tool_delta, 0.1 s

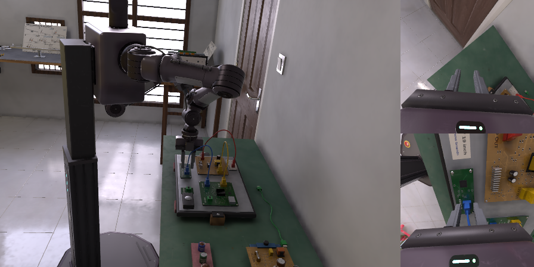R 7 685 1240, 1 99 -15, 100 1 9, 28. L 3 525 1657, 44 88 19, 73 -23 -64, 30. Base. Camera 768, 4 40 92, 100 -9 0

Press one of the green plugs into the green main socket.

R500500499500499500500 L500500500 B500500500
